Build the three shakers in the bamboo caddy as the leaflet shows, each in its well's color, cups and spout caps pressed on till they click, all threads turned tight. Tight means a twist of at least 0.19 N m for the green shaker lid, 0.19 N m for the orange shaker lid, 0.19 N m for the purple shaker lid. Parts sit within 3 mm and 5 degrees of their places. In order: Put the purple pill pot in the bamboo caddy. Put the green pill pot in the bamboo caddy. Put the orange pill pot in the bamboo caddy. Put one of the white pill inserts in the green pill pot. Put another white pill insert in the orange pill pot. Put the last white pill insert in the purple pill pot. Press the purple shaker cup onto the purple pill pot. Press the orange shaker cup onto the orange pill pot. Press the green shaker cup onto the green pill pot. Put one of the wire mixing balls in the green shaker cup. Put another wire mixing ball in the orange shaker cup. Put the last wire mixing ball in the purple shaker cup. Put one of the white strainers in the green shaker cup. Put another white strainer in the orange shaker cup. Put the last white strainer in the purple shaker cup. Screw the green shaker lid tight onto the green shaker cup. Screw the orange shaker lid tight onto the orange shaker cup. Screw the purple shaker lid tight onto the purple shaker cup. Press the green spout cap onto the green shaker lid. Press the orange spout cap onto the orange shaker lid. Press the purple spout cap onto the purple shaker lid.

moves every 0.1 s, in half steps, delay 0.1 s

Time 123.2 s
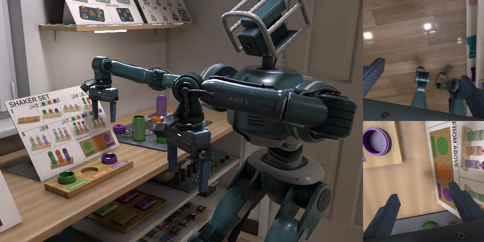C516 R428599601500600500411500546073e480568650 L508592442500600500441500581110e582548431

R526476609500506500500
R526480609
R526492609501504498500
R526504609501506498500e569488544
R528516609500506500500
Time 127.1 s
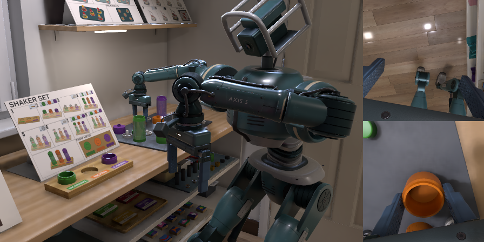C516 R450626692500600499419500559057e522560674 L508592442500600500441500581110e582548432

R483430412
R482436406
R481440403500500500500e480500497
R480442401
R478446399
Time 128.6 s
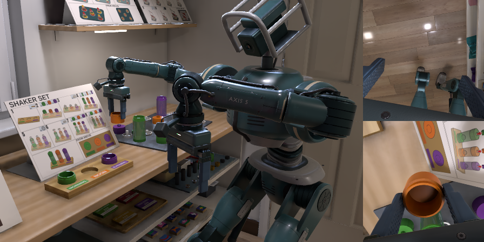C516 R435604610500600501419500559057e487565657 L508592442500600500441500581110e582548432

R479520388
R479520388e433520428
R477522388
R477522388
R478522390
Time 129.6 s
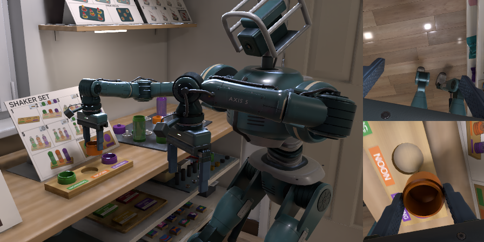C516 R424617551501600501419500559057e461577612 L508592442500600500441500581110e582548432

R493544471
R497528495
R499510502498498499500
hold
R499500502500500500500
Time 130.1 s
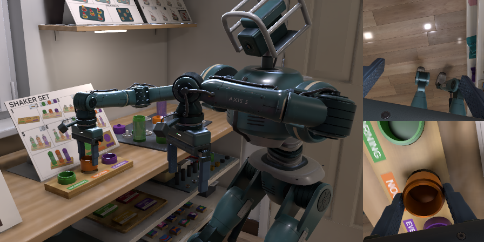C516 R422624545500600500419500559057e461579609 L508592442500600500441500581110e582548432

R500500500
R500504500
R500506500
R500510500
R501512498
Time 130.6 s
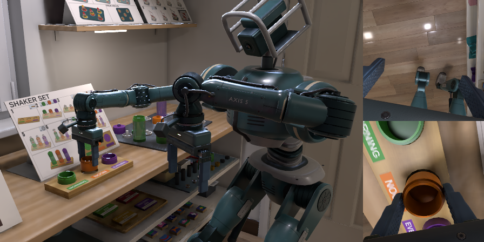C516 R422625545500600500419500559057e461580609 L508592442500600500441500581110e582548432

R500512500
R500514500
R499518502
R500522500
R500516500
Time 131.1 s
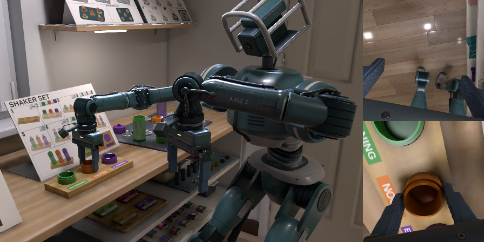C516 R422630545500600500419500559057e461581609 L508592442500600500441500581110e582548432

hold
hold
R500500500500500500512
hold
hold
hold
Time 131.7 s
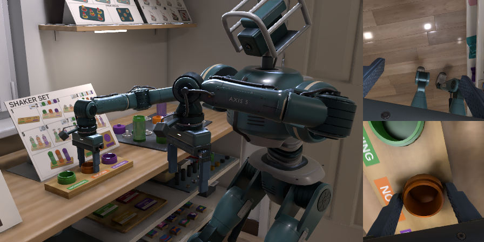C516 R422630545500600500419500559069e461582609 L508592442500600500441500581110e582548432

R500496500
R500480500e498484501
R503460505
R513448535500506500500
R525446567500512500500
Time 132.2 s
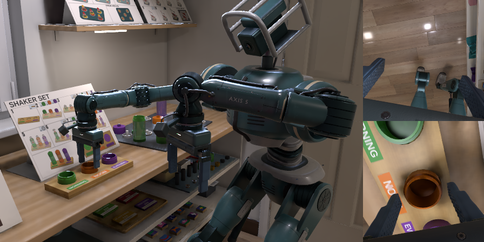C516 R424623548500600500420500560069e461578612 L508592442500600500441500581110e582548431

R533456590498518499500
R539468598498518499500
R542476603500518500500
R542476605500520500500
R541476607501520498500
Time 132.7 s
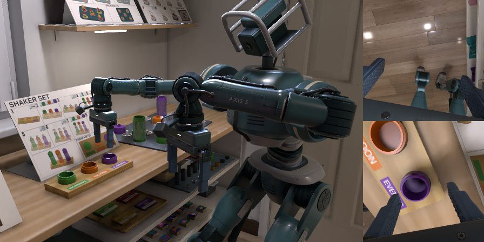C516 R433614574499600499431500572069e470574638 L508592442500600500441500581110e582548431

R541478607501520498500
R542478605501520498500
R542478605501520498460
R542478605501520498460
R542478605501518498460e592464565
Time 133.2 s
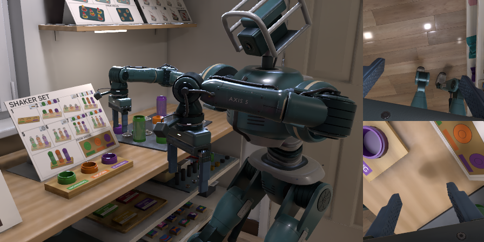C516 R444608602499600499446500584058e490564660 L508592442500600500441500581110e582548431

R542478605501518498500e597466556
R540482602500520500500e597472545
R540486604500520500500e600476538
R541490607501520498500
R541494607501520498500
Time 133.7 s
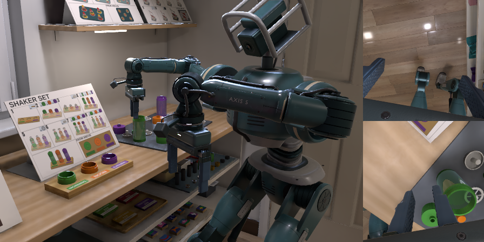C516 R455604630499600499461501592027e516556672 L508591442500600500441500581110e582548432

R541500607501520498500
R542502605500518500500
R542504605502518501500e580494503
R541510607502520501500e568502500
R541516607501520498500
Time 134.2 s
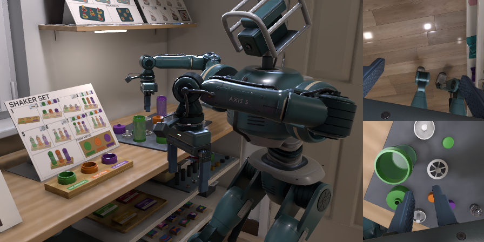C516 R464605655499600499476501597027e535553674 L508592442500600500441500581110e582548432

R542520605501520498500
R542522605502520501500
R540524604502518501500
R540524604502518499500
R540524602501520498500e517512498
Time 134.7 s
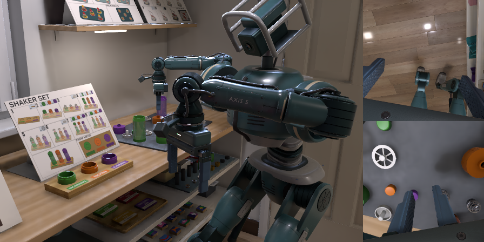C516 R476611686500600499496501600027e550554673 L508592442500600500441500581110e582548431

R540524602500520500500e513516499
R540524602502518501500e508518500
R540524602502518501500
R540524604502520501500
R540526604502520499500
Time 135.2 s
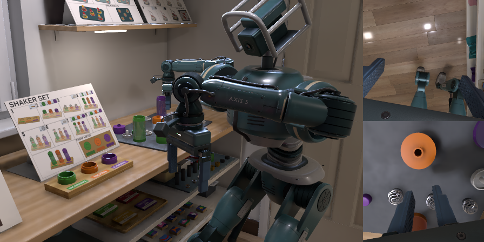C516 R487618713499600499514501599027e550559674 L508591442500600500441500581110e582548432

R540524602502518499500
R538522597502518501500
R528520578502514501500
R517516550502510499500
R506510524
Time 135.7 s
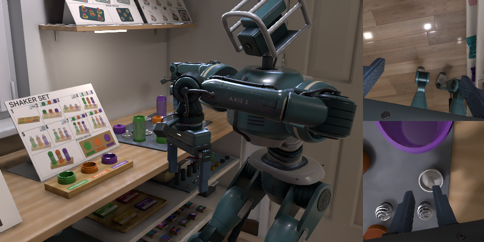C516 R496624735499600499528501596027e540564675 L508592442500600500441500581110e582548432

R502502509
hold
R498500499500500500500
R498500499
hold
R500502500
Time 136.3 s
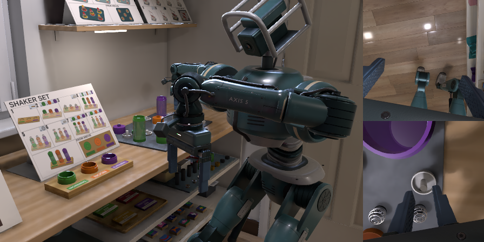C516 R496624736500600499528501596027e539564675 L508592442500600500441500581110e582548432

R500518500
R500534500
R499538502
R499532502500500500473
R500520500
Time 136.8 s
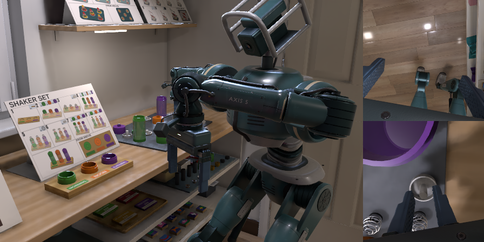C516 R496631736500600499528501596024e538568675 L508592442500600500441500581110e582548432

hold
hold
R500500500
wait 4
R499480498
R495460488
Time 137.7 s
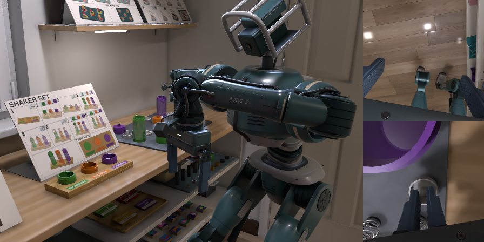C516 R496632736500600499528501596011e538569675 L508592442500600500441500581110e582548432

R483450456
R467452423
R460456404
R458462397
R458466395498500499500
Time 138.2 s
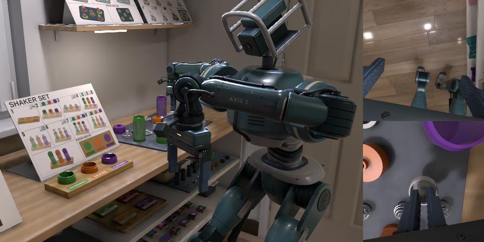C516 R490621722500600500528500596011e547561674 L508592442500600500441500581110e582548432

R458470397
R456470397
R456470397
R456470395
R456470395
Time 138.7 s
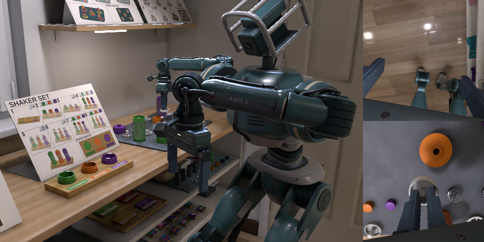C516 R478611692501600501528499596011e549555673 L508592442500600500441500581110e582548432

R456470397
R456472397498498499500
R456472397
R456474397
R456478397
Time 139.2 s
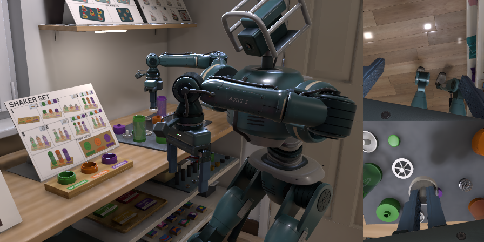C516 R467603665501600500527499596011e539551674 L508592442500600500441500581110e582548432

R456484397
R456490395
R457496393
R455500392
R454502394
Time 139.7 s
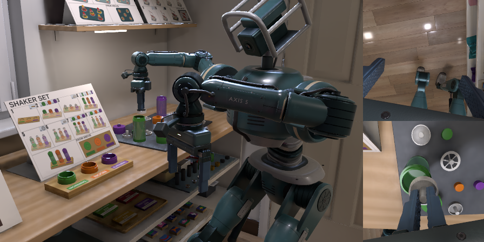C516 R455600637501600501527499596011e517552671 L508592442500600500441500581110e582548432

R456504395
R456508395
R456510395
R456512395
R454512394
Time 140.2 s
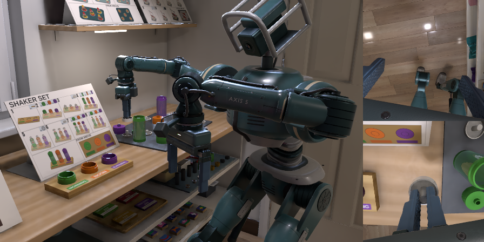C516 R444601609501600501527499596011e491563660 L508592442500600500441500581110e582548432

R454512394
R455510392499498502500e418540415
R457512393e429534410
R456510395e439530406
R456514395e445514404
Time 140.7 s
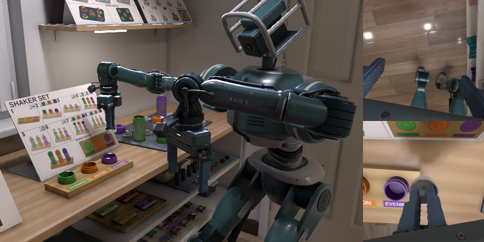C516 R432604580501600500527499596011e470575636 L508591442500600500441500581110e582548431

R456512397e453498406
R456510397
R454510394
R454510394
R454512396
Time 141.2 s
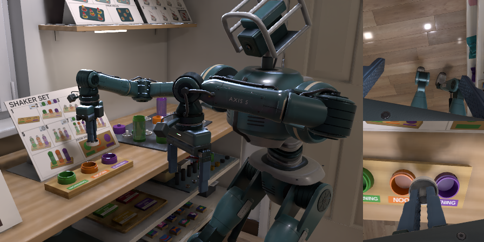C516 R421608552502600501527499596011e460575608 L508592442500600500441500581110e582549432

R454514396
R455522400
R457528407
R469536438499498504500
R483540470
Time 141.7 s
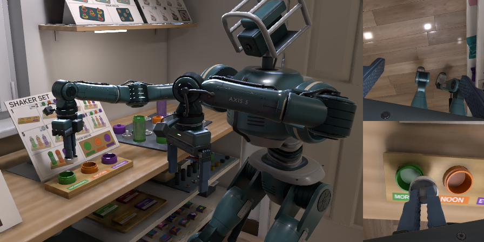C516 R411613526502600500527499596011e462571577 L508592442500600500441500581110e582549432

R491530495
R496512501
hold
hold
hold
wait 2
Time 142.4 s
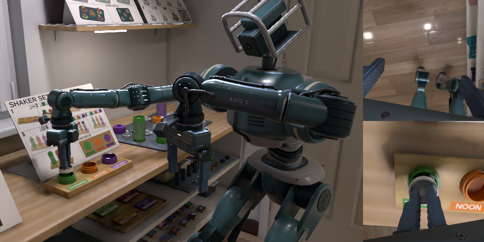C516 R409618524501600500526500597011e462573576 L508592442500600500441500581110e582549432

R499500502
hold
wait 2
R500504500
R500508500
R500514500
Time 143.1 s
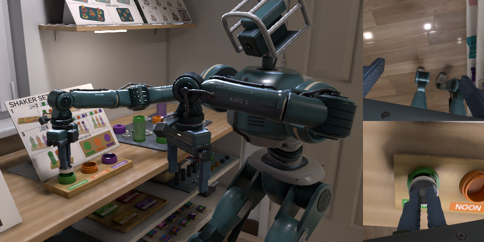C516 R409619524501600500526500597011e462574576 L508592442500600500441500581110e582549432

R500516500
R500514500
R500512500
R500516500
R500524500
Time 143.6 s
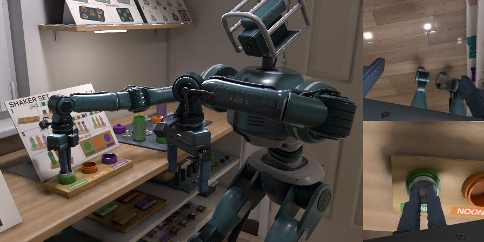C516 R409623525501600500526500597011e462576577 L508592442500600500441500581110e582549432

R500530500
R500530500
R500522500
R500516500
hold
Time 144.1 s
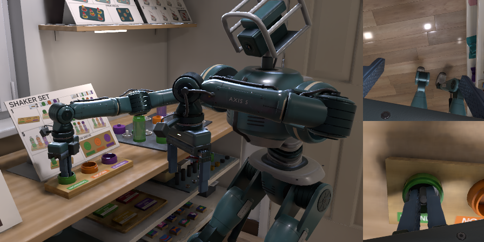C516 R409630525501600500526500597011e463579576 L508592442500600500441500581110e582549432

hold
R500500500
hold
R500500500500500500510
R500500500500500500507
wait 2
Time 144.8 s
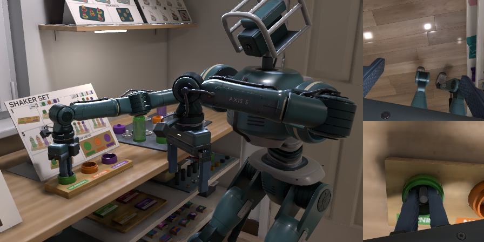C516 R409630524501600500526500597018e463579576 L508592442500600500441500581110e582549432

R500496500
R500478500
R500458506500502500500e494476513
R510450540500506500500
R520452578500510500500
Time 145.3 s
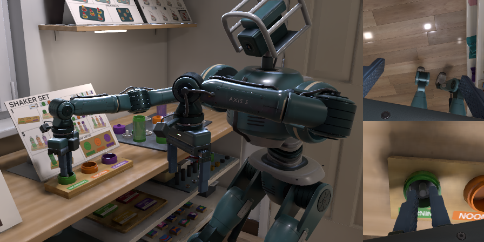C516 R410622527500600500528500596018e461576582 L508592442500600500441500581110e582548432

R526464602500514500500
R528472609500514500500
R529480612501514498500
R529480614501514498509
R529480612501514498500
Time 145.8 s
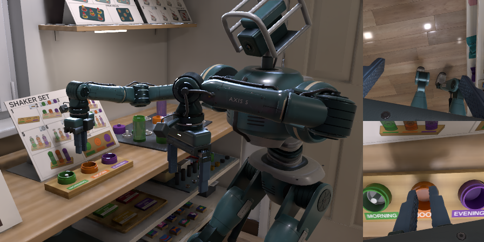C516 R416615556499600500539500592018e461578613 L508592442500600500441500581110e582549432

R529480614501516498500e532488604
R527482613501516498500e538478602
R527480613499514498500e546478598
R529480614501514498500
R527480611501514498500
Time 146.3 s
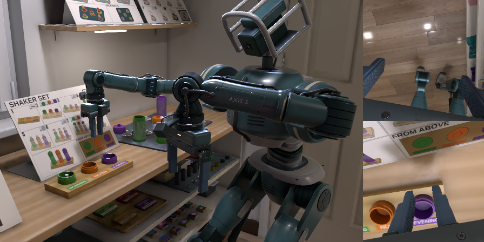C516 R424610586499600500551500586027e472573640 L508591442500600500441500581110e582548432

R527482611501516498500
R527480613501516498500
R527480613500514500500
R527482611500514500500
R527490611501514498500
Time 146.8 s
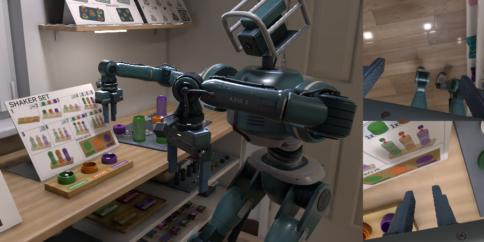C516 R431605615499600500563501578027e490564659 L508592442500600500441500581110e582548432

R527502611501514498500
R527524607500514500500e569468536
R524546600500514500500e563474528
R521566589500512500500e550482520
R519576580502510501500e539488515
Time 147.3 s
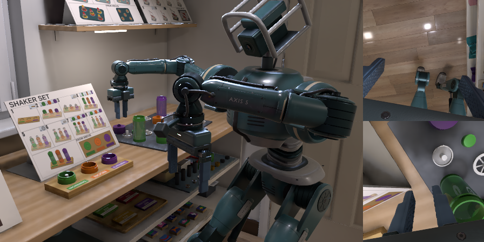C516 R436611640500600500571500570027e504557668 L508592442500600500441500581110e582549432

R515564558502508501500e525494509
R510546538e512494503
R505524518500502500500
hold
R500500500
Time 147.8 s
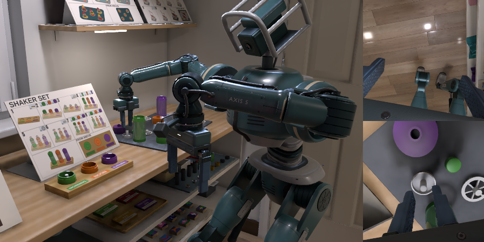C516 R439623652500600500574500567027e511555670 L508592442500600500441500581110e582548431

hold
hold
hold
R501500498
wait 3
R500518500
R500534500
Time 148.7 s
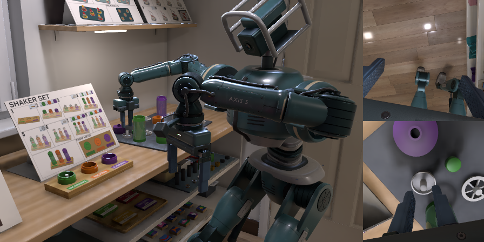C516 R439624651500600500574500567027e510555670 L508592442500600500441500581110e582548432

R500538500
R500532500500500500473
R500520500
R500510500
hold
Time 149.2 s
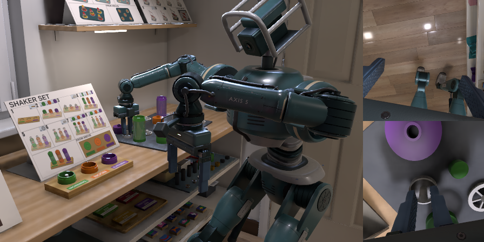C516 R439631651500600500574500567012e509556669 L508592442500600500441500581110e582548432

hold
hold
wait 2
R501484498
R498464493
R493440471500494500500
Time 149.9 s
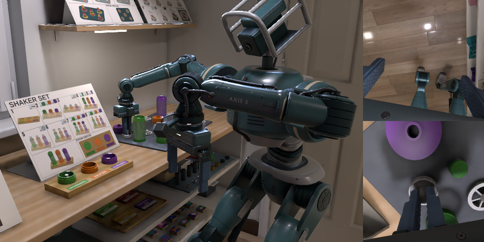C516 R439628651500600500574500567010e509555669 L508592442500600500441500581110e582548432

R490430445500490500500
R488432424500486500500
R486442413501484498500
R482454406501482498500
R482468400500482500500
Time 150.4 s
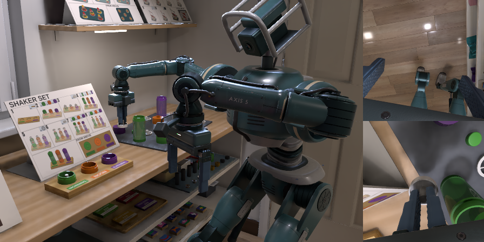C516 R436612631500600501565499576010e501558666 L508592442500600500441500581110e582548432

R483484396498480499500
R481494395498480499500
R482498393500480500500
R482500393500480500500
R484502394499480502500
